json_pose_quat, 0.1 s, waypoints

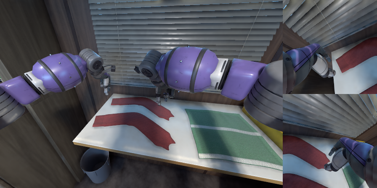R 638 0 948, 0 0 -100, 78 -63 0, 21, tips 15 22 125, 16 71 126, 6 44 74, -10 40 66. L 683 314 945, -1 0 -100, -96 -28 1, 21, tips 15 -22 125, 16 -71 126, 6 -43 74, -10 -40 66. Base. Head 12 30. Camera 203 18 1230, 85 17 -50, 20 -98 0
{"right": {"position": [0.638, 0.000, 0.948], "rotation": [0.001, -0.902, -0.432, 0.002], "gripper": 0.021, "thumb": [0.015, 0.022, 0.125], "index": [0.016, 0.071, 0.126], "middle": [0.006, 0.044, 0.074], "ring": [-0.010, 0.040, 0.066]}, "left": {"position": [0.683, 0.314, 0.945], "rotation": [0.003, 0.801, -0.599, -0.004], "gripper": 0.021, "thumb": [0.015, -0.022, 0.125], "index": [0.016, -0.071, 0.126], "middle": [0.006, -0.043, 0.074], "ring": [-0.010, -0.040, 0.066]}, "base": [0.000, 0.000, 0.000], "head": [0.203, 0.521]}

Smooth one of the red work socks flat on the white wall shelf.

{"right": {"position": [0.645, -0.002, 0.930], "rotation": [0.000, -0.906, -0.423, -0.002], "gripper": 0.010, "thumb": [0.016, 0.031, 0.122], "index": [0.017, 0.056, 0.122], "middle": [0.006, 0.044, 0.073], "ring": [-0.010, 0.040, 0.065]}, "left": {"position": [0.697, 0.309, 0.930], "rotation": [-0.001, 0.803, -0.596, -0.001], "gripper": 0.011, "thumb": [0.016, -0.031, 0.122], "index": [0.017, -0.057, 0.122], "middle": [0.006, -0.043, 0.073], "ring": [-0.010, -0.040, 0.065]}, "base": [0.000, 0.000, 0.001]}
